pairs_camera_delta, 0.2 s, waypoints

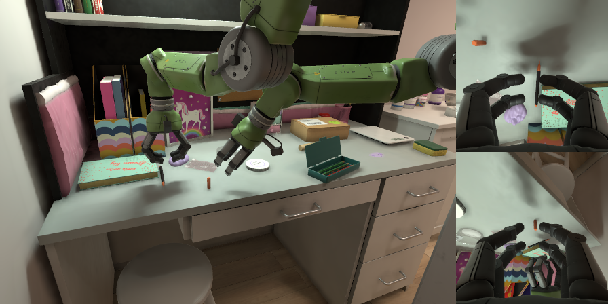R 0 32 678, -48 69 54, -46 32 -83, 24, tips 18 -20 147, 18 20 147, -18 20 147, -18 -20 147. L -173 25 724, -1 93 37, -95 10 -29, 21, tips 18 18 130, 18 -18 130, -18 -18 130, -18 18 130. Camera 1108, 2 -93 -37

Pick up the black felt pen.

R: position x=+0 y=+11 z=+5 grip=+1 thumb thumb_x=+0 thumb_y=+0 thumb_z=+1 index index_x=+0 index_y=+1 index_z=+0 middle middle_x=+0 middle_y=+1 middle_z=+0 ring ring_x=+0 ring_y=-1 ring_z=+0 | L: position x=+0 y=+11 z=+5 grip=+1 thumb thumb_x=+0 thumb_y=+0 thumb_z=+0 index index_x=+0 index_y=-1 index_z=+0 middle middle_x=+0 middle_y=-1 middle_z=+0 ring ring_x=+0 ring_y=+1 ring_z=+0
